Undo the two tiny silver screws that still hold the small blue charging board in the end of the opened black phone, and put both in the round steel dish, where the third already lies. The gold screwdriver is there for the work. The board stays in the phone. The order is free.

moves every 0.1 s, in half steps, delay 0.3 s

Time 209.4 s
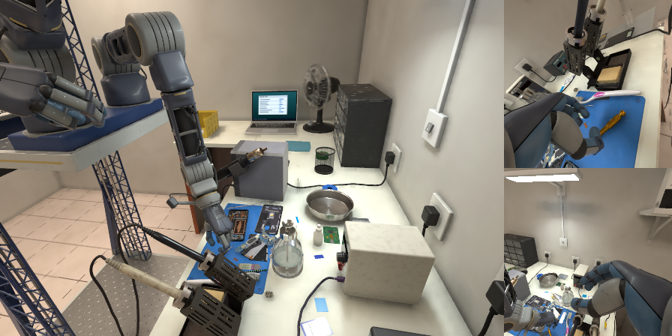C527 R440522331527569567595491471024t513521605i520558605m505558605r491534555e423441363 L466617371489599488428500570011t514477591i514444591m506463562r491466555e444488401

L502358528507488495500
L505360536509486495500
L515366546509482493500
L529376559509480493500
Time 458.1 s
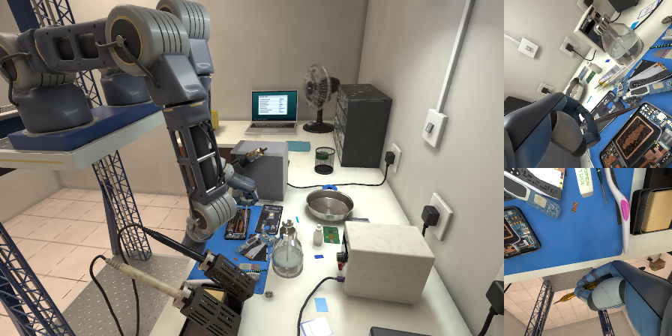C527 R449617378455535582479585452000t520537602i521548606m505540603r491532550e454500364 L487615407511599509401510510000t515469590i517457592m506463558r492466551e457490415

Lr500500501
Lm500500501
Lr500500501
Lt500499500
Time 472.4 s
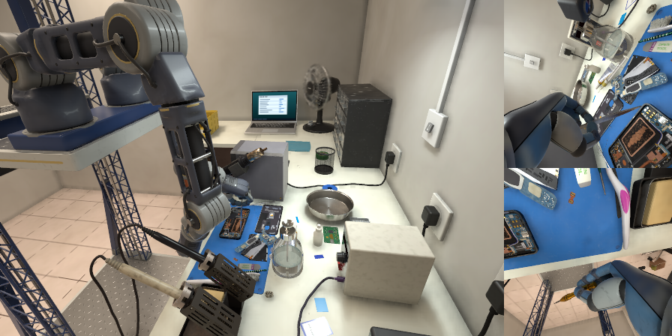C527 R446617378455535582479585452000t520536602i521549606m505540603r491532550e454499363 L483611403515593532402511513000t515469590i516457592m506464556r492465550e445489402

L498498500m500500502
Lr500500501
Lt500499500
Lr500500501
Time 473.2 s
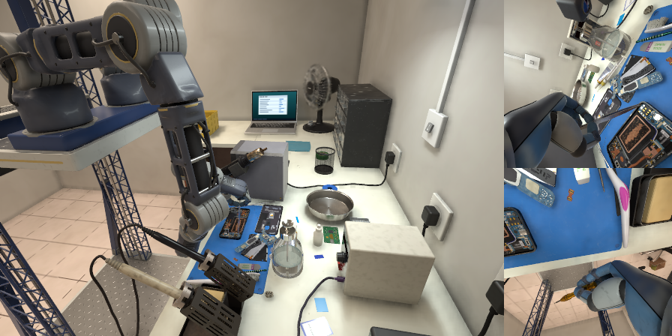C527 R445617378455535582479585452000t520536602i521549606m505540603r491532550e453499363 L482611403515593532402511513000t515469591i516457592m505464559r492466552e444489401

hold
hold
Ri497494498
hold
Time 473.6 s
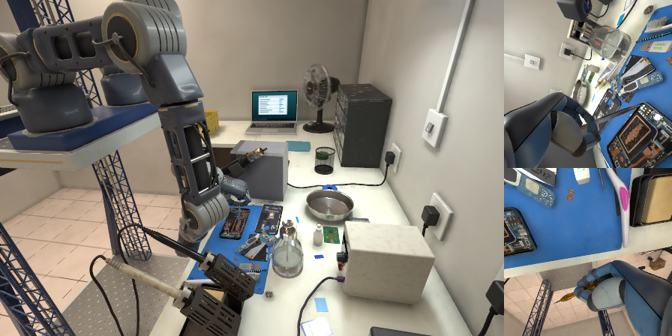C527 R445617378455535582479585452000t520536602i521549606m505540603r491532550e453499363 L482611403515593532402511513000t515470591i516457592m505464559r492466553e444489401

hold
hold
Ri499492497m500502501
hold
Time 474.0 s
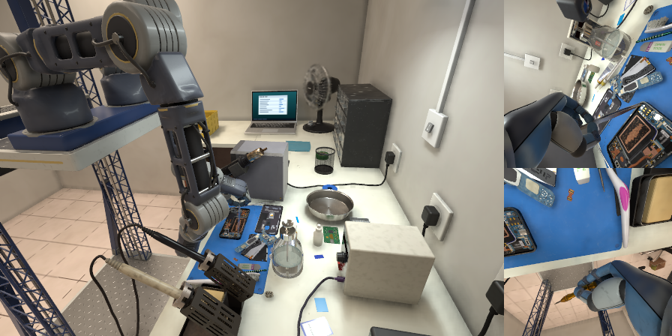C527 R445617378455535582479585452000t520536602i520549606m505539602r491532550e453499363 L482611403515593532402511513000t515470591i516457592m505464559r492466553e444489401

hold
hold
hold
L498500502t500498499i500502499r500500501
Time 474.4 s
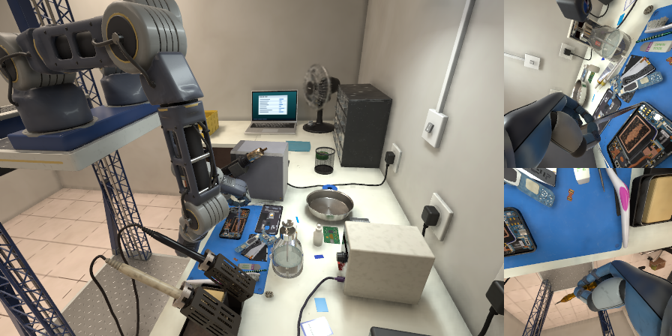C527 R445617378455535582479585452000t520536602i520549606m504539602r491532550e453499363 L482611403515593532402511513000t515470591i516457592m505464559r492466553e444489401

hold
L496500503
L496502503
Lm500499501
L498500502
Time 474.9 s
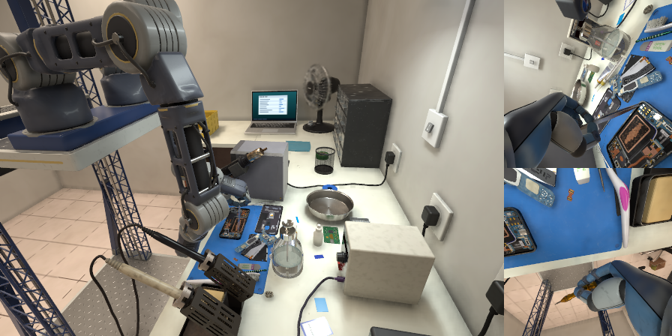C527 R445617378455535582479585452000t520536602i520549606m504539602r491532550e453499363 L482612403515593532402511513000t514469591i516457592m505464559r492466553e444489401

hold
L498500502
hold
hold
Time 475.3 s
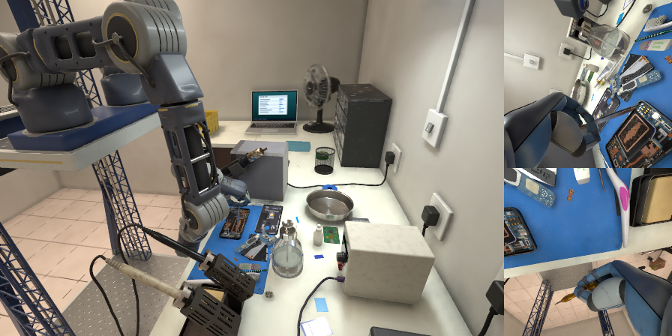C527 R445617378455535582479585452000t520536602i520549606m504539602r491532550e453499363 L482612403515593532402511513000t514469591i516457592m505463560r492466553e445490401

hold
L500498502
hold
L502498502
hold
L500500502
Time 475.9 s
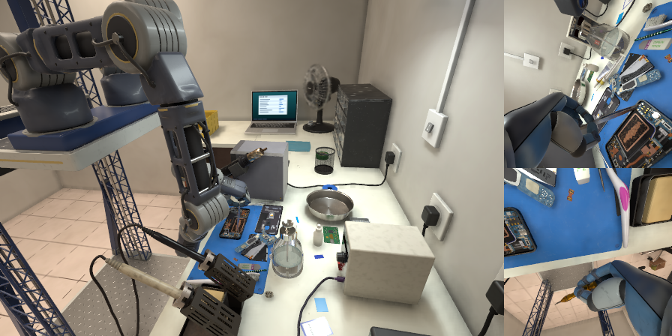C527 R445617378455535582479585452000t520536602i520549606m504539602r491532550e453499363 L482612403515593532402511513000t514469591i516457592m505463560r492466553e445490401

hold
hold
hold
hold
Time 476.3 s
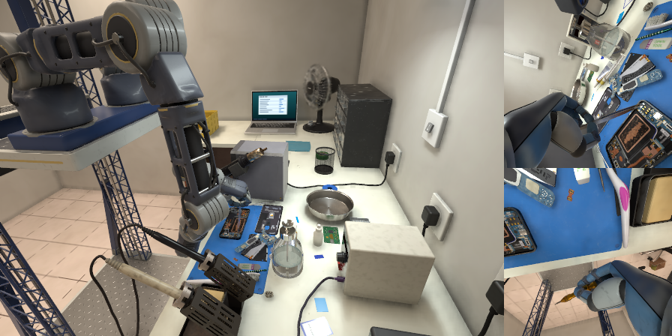C527 R445617378455535582479585452000t520536602i520549606m504539602r491532550e453499363 L482613404515593532402511513000t514469591i516457592m505463560r492466553e445490402

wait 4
L500498500
hold
hold
L498498502
hold
hold
L498498502
L499500504
hold
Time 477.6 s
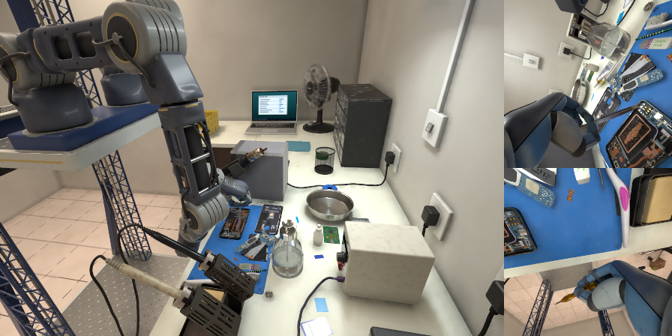C527 R445617378455535582479585452000t520536602i520549606m504539602r491532550e453499363 L483613404515593532402511513000t514469591i516457592m505463560r492466553e445490402

hold
L498498502
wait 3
L498500502
L498502500
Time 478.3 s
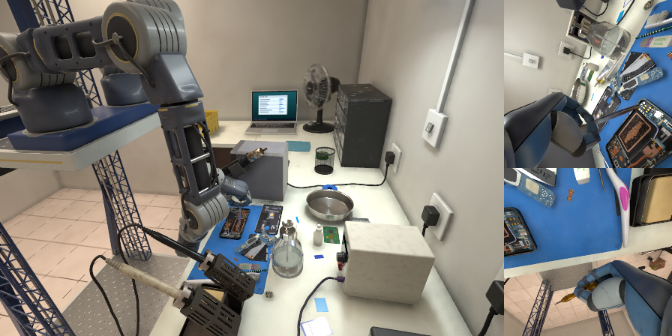C527 R445617378455535582479585452000t520536602i520549606m504539602r491532550e453499363 L483613404515593532402511513000t514469591i516457592m505463560r492466553e445491402

hold
L498500500
hold
hold
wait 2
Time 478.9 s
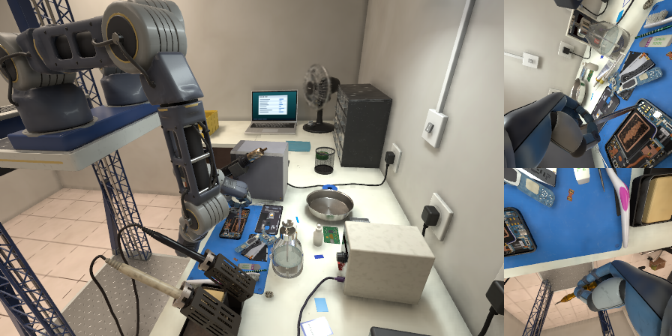C527 R445617378455535582479585452000t520536602i520549606m504539602r491532550e453499363 L483614404515593532402511513000t514469591i516457592m505463560r492466553e445491402

hold
L498498500
L498498498
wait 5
L498500500
hold
L498498498
hold
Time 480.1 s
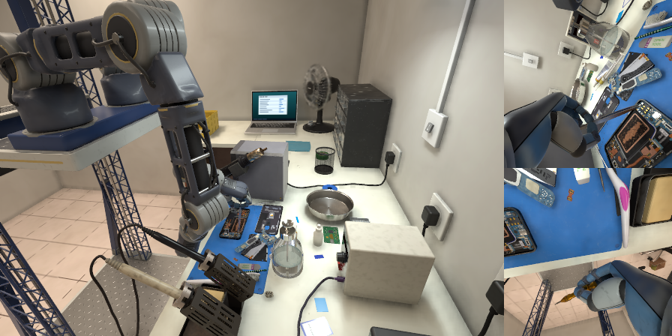C527 R445617378455535582479585452000t520536602i520549606m504539602r491532550e453499363 L482614404515593532402511513000t514469591i516457592m505463560r492466553e445491401

hold
hold
hold
Li501503498m500500499
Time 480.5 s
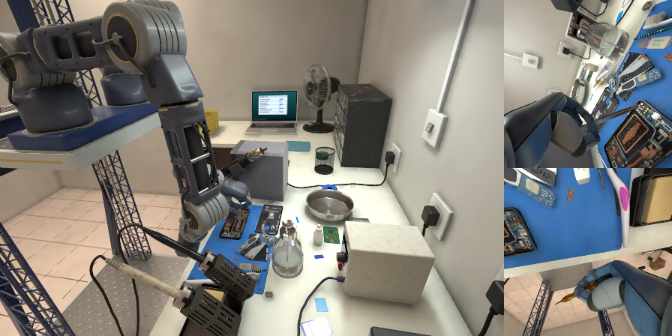C527 R445617378455535582479585452000t520536602i520549606m504539602r491532550e453499363 L482614403515593532402511513000t514469591i516457592m505463560r492466553e445491401

Lt501497499r500500499
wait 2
Li500504498m500500499r500500499
hold
Lm500500498r500500499
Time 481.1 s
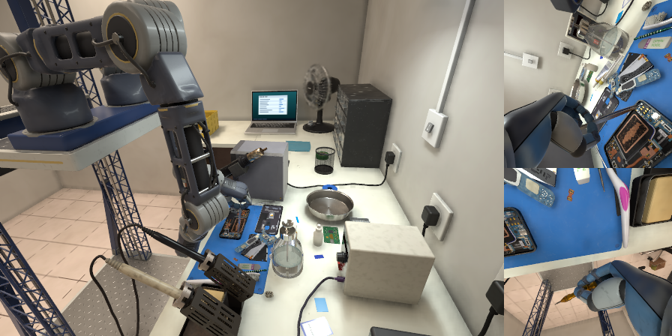C527 R445617378455535582479585452000t520536602i520549606m504539602r491532550e453499363 L482614403515593532402511513000t515469591i517457592m505463559r492466553e445491401

Li501503498
hold
hold
hold
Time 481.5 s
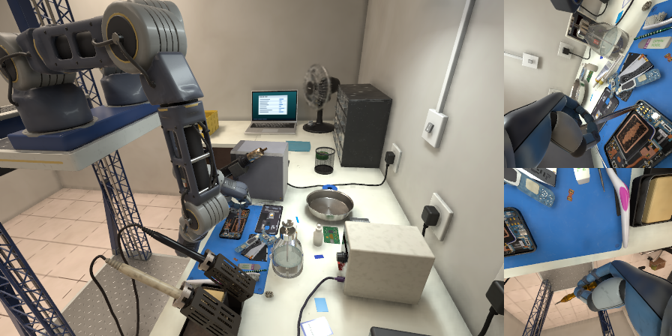C527 R445617378455535582479585452000t520536602i520549606m504539602r491532550e453499363 L482614403515593532402511513000t515469591i516458592m505463558r492466552e445491401

hold
hold
Lt501496498i500504497r500499499
Lm500500499r500499498
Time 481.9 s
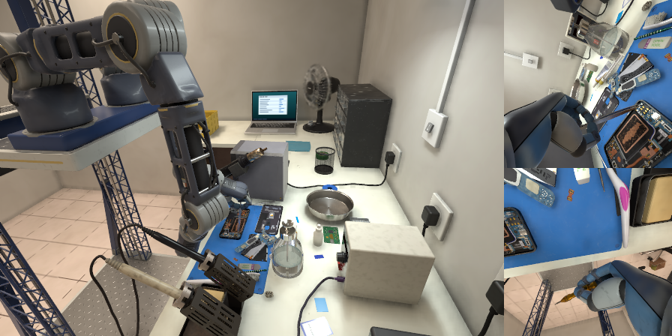C527 R445617378455535582479585452000t520536602i520549606m504539602r491532550e453499363 L482614403515593532402511513000t515469591i517458592m505463557r492466552e445491401

Lt501495498
Lm500500498
Lr500500499
hold
hold
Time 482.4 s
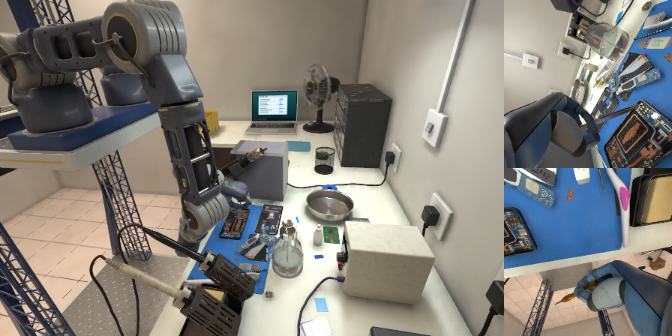C527 R445617378455535582479585452000t520536602i520549606m504539602r491532550e453499363 L482614403515593532402511513000t515469590i516457592m506463555r492465549e445491401

L500494500
L500490500
L498490500
hold
L498496500
hold
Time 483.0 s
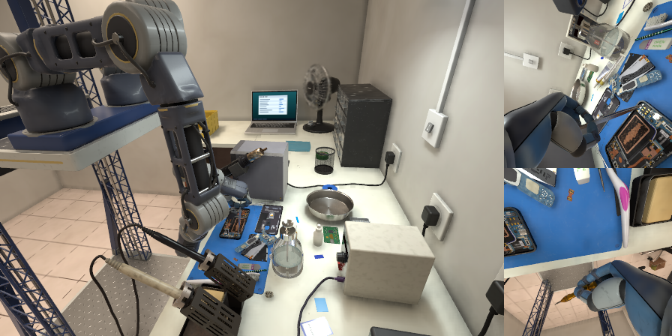C527 R445617378455535582479585452000t520536602i520549606m504539602r491532550e453499363 L482612403515593532402511513000t515469590i516458592m506463555r492465549e445490401

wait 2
R501490496497498496500 L493486505496496501500
R506482489495496493500 L485476510493490505500
R512474484493494491500 L481476509489486508500
R514470482490492489500 L481482507487482510500
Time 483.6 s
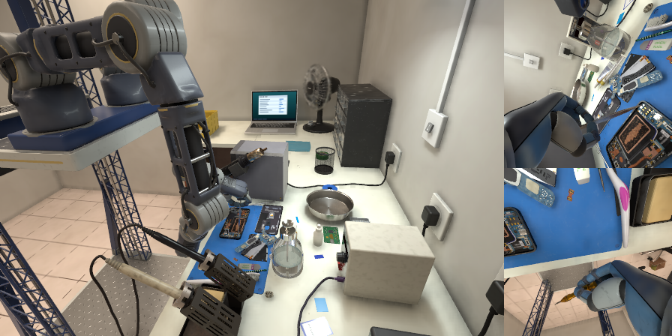C527 R445617378455535582480585452000t520536602i520549606m504539602r491532550e453498363 L482612403515594532401511513000t515469590i516458592m506463555r492465549e445489402

R515466480490490487500 L477486505484478514500
R517464479488490486500 L474490504480476517500
R519464481487488482500 L474492504478472517500
R521462481485486482500 L472496504476470518500
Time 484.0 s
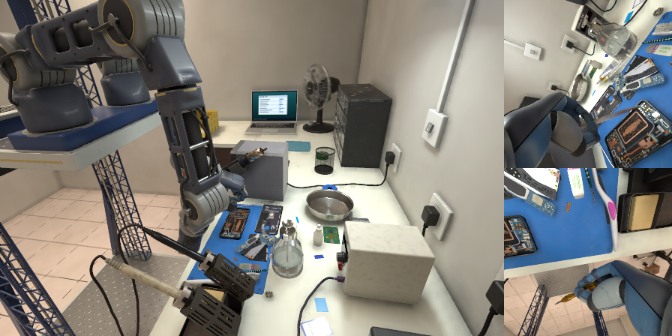C527 R448612374454543577489584446000t520536602i520549606m504539602r491532550e453489365 L478608404505597525400505500000t515469590i516458592m506463555r492465549e447482406

R521460481485486480500 L470496502475468520500e531484544
R522460485485484478500 L470498502475466520500e533488548
R520462487483484478500 L468502501473464522500
R520464487482484476500 L465504499471464522500
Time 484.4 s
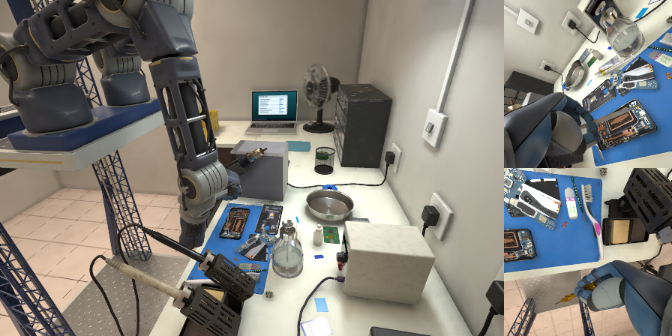C527 R453605369454557568505578438000t520536602i520549606m504539602r491532550e452478369 L472607404489599508403491480000t515469590i516458592m506463555r492465549e452478414

R521464489480482475500 L465506497471464522500
R521464491480480475500 L463508497471462524500
R521466495480480475500 L463510497469462525500
R522468497480482473500 L463514495469462525500
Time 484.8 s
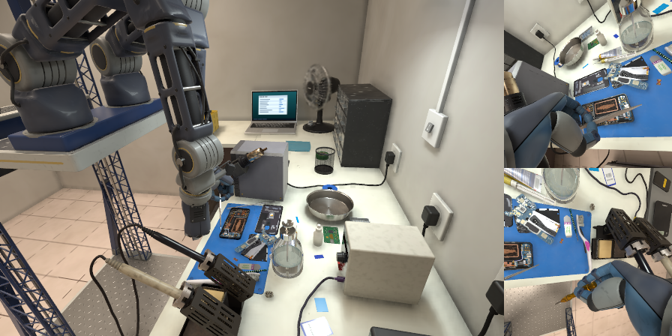C527 R458598365458573554526567430000t520536602i520549606m504539602r491532550e450467374 L464608403474595482414469459000t515469590i516458592m506463555r492465549e460477424

R523470503478480473500 L465514493469460525500
R525472504478480471500 L465514493469462523500
R526478512478478471500 L465516493471464522500
R525482517478478471500 L464516491471464522500
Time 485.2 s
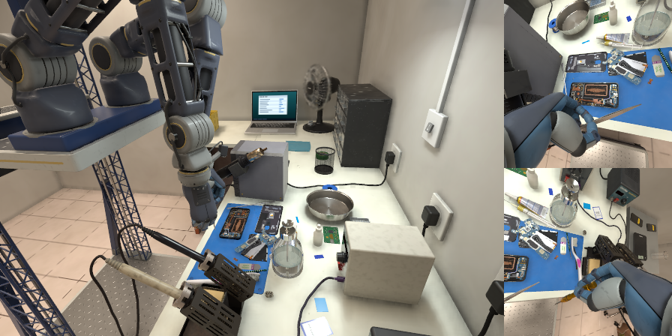C527 R463591363467587536548549427000t520536602i520549606m504539602r491532550e448459383 L457610401468582453437444446000t515469590i516458592m506463555r492465549e469484441

R526488527477478469500 L466518491471464522500i501504498
R529494532477478469500 L466518491473466520500t501495497
R528502540478478471500 L468518490475468520500
R527508545478476471500 L471520492476470518500t501496498
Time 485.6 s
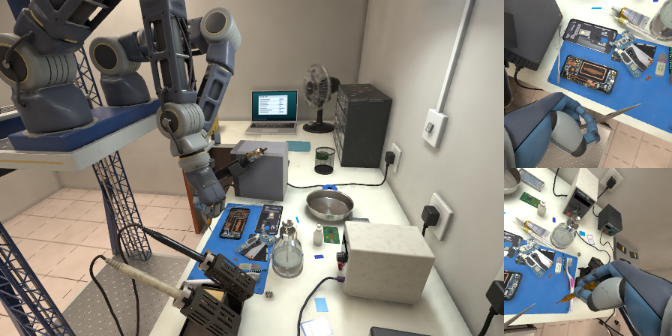C527 R470587366483597516568524430000t520536602i520549606m504539602r491532550e449457394 L449613398472564428463424447000t515469590i516458592m506463555r492465549e476502463

R525514547482470472500 L471524492478472517500
R520518544484466476500e524554543 L473526492480474515500
R511520537489462481500e522552525 L477530493482478513500
R504522530494460487500 L479532493483480510500
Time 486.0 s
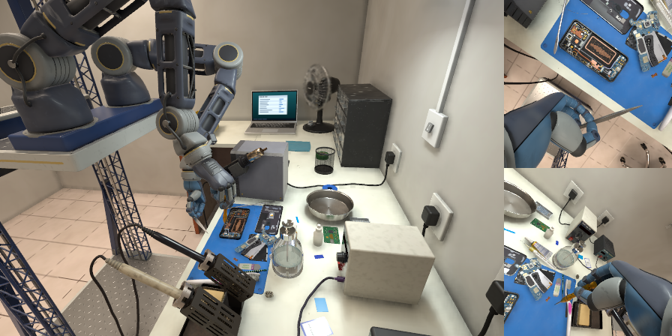C527 R477588374504600499582496443000t520536602i520549606m504539602r491532550e454465407 L443617395483546413487411456000t515468590i516457592m505463555r492465549e473523482

R499522522497458492500 L483532494489486508500
R495520519500456498500 L490528497495492505500
R492518515500458500500 L494516501
R494516513500458500500 L496504501
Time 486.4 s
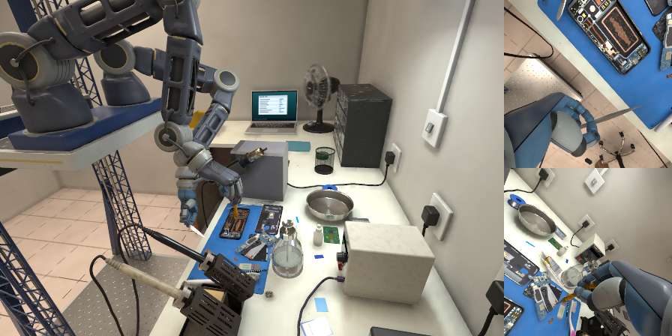C527 R480593381517598495594483469000t520536602i520549606m504539602r491532550e458475410 L439624393494533406502406467000t515468590i516457592m505463555r492465549e465541492

R494514511500460500500
R495512511502460500500e506522485
R495510509502460500500
R495508507500462500500
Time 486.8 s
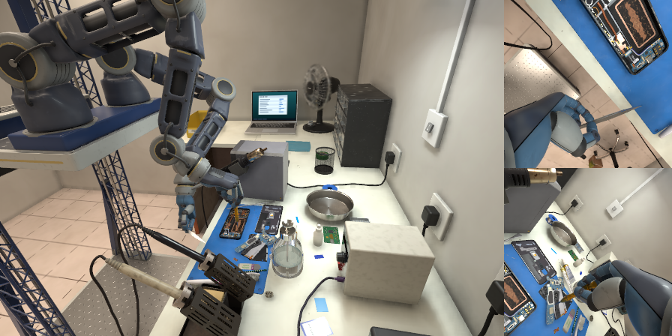C527 R479597385518598500598482501000t520536602i520549606m504539602r491532550e460481405 L438627393496531405504405469000t515468590i516457592m505463555r492465549e464544493

R495506505500464500500
R495506507500466500500
R497506505500468500500
R499508504500470500500
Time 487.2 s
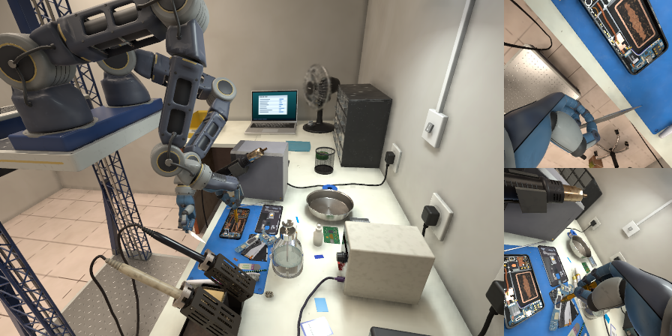C527 R478600387517598506594482529000t520536602i520549606m504539602r491532550e460485402 L438627393496531405504405468000t515468590i516457592m505463555r492465549e464544493

R498508502500470500500e504520497
R498506502500472500500e504520499
R498506502502474500500
R498506500500478500500
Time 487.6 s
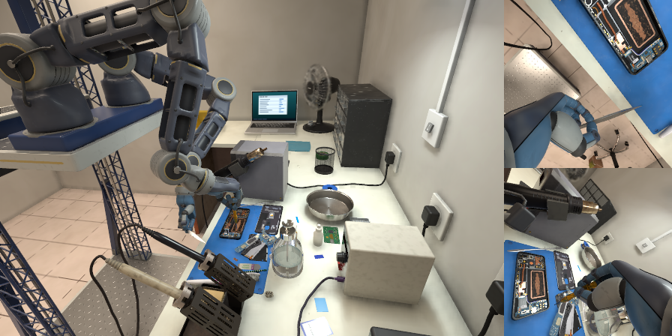C527 R478602388515598510584483551000t520536602i520549606m504539602r491532550e461488401 L438627393496531405504405468000t515468590i516457592m505463555r492465549e464544493

R498506500500480498500
R498506500500482500500
R498506498500484500500
R498502500500486500500
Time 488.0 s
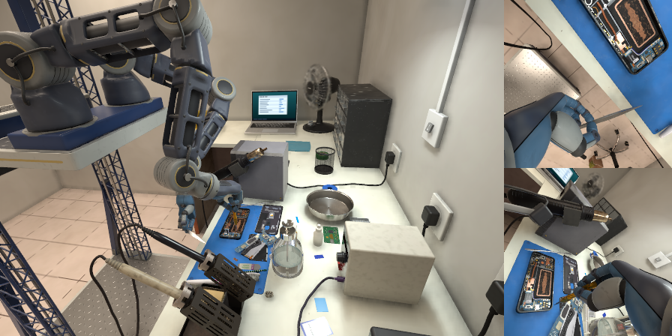C527 R478603388513598512573482566000t520536602i520549606m504539602r491532550e462491400 L438627393496531405504405468000t515468590i516457592m505463555r492465549e464543492

R500500500
hold
hold
hold
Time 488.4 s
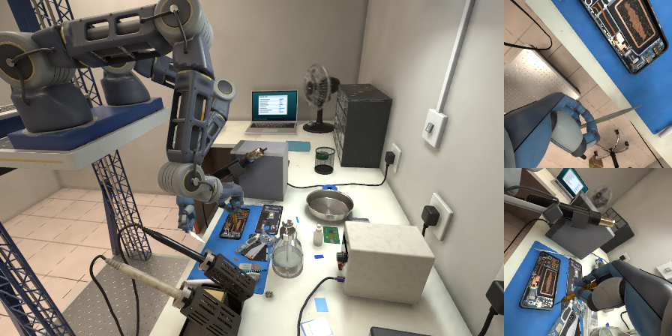C527 R478605388511598514566482573000t520536602i520549606m504539602r491532550e462493399 L438627393496531405504405468000t515468590i516457592m505463555r492465549e464543493

R498500500500488500500
R498500500500474498500
R500502500500460498500e502524502
R502504500502450500500
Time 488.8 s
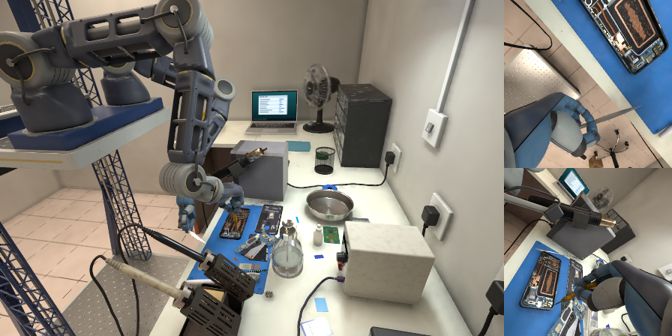C527 R478605388511598514563482576000t520536602i520549606m504539602r491532550e462493399 L438627393496531405504405468000t515468590i516457592m505463555r492465549e464543493

R504506499502440500500
R504506497500434500500
R502504500500432500500e502542516
R502504500500434500500
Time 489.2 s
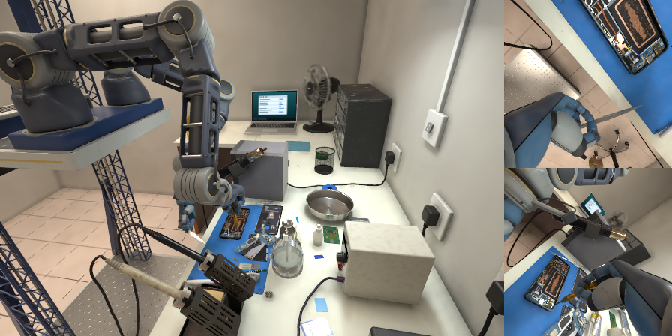C527 R478606388506598518532481593000t520536602i520549606m504539602r491532550e462498399 L438627393496531405504405468000t515468590i516457592m505463555r492465549e464543493

R502504500502442498500
R502502500502454498500 L498498500
R500502502500470500500
R500502502500482500500
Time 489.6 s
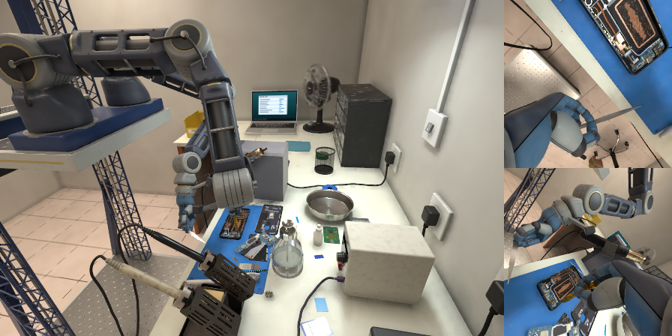C527 R479607388497598519484481597000t520536602i520549606m504539602r491532550e463506402 L439626393496531405504405468000t515468590i516457592m505463555r492465549e464544493

hold
R498500500
hold
hold
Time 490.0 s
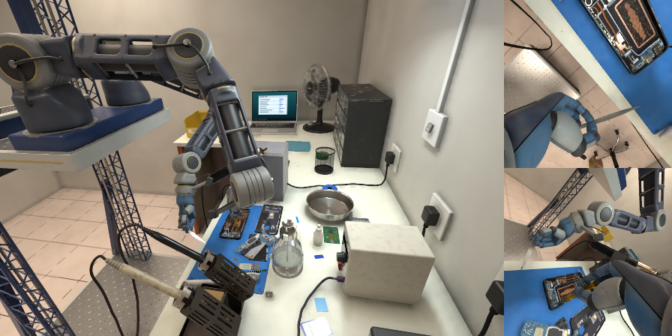C527 R479608388494598519469480593000t520536602i520549606m504540602r491532550e462509403 L438627393496531405504405468000t515468590i516457592m505463555r492465549e464544493

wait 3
R498500498
hold
R498500500
R498500500
R498502500
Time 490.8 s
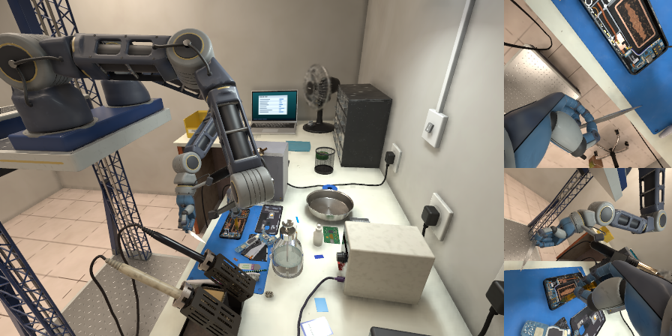C527 R479608388494598519469480593000t520536602i520549606m504540602r491532550e462509403 L438627393496531405504405468000t515468590i516457592m505463555r492465549e464544493

hold
hold
R498500500500506500500
R498500500500512500500
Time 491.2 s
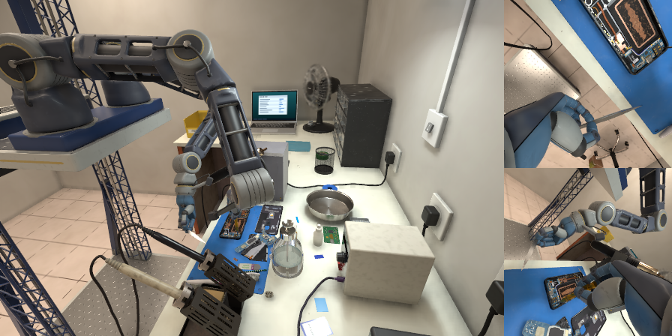C527 R479609388494598519469480593000t520536602i520549606m504540602r491532550e462509402 L438627393496531405504405468000t515468590i516457592m505463555r492465549e464544493

R496500501500520500500
R496500501500526500500
R496500499500536500500
R494500499500548500500
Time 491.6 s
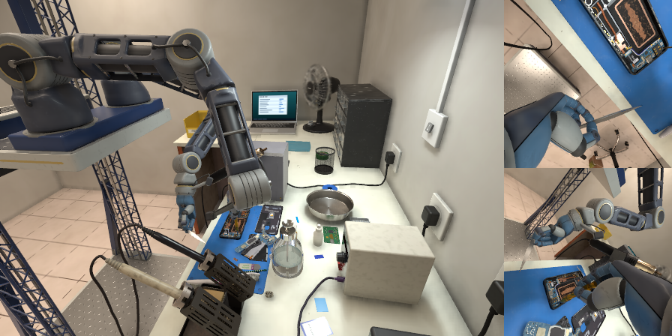C527 R479609388496598519477480595000t520536602i520549606m504540602r491532550e463508401 L438627393496531405504405468000t515468590i516457592m505463555r492465549e464544493

R494500501500566500500e500476488
R494500501500580500500
R492500503498586500500
R492500503498586500500e497466494
